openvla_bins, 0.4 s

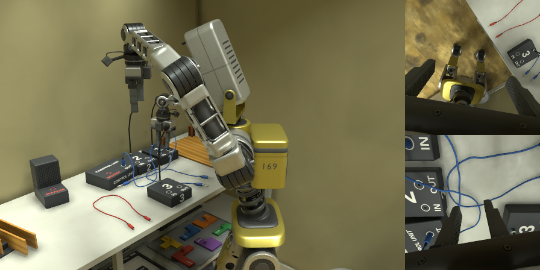R -184 44 1956, -4 96 29, 88 17 -44, 35. L -200 -100 1299, 0 93 36, 2 -36 93, 110. Base. Camera 1688, 0 -94 -35

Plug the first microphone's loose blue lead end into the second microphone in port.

115 140 112 90 154 165 82 128 128 128 128 128 128 255 128 128 128
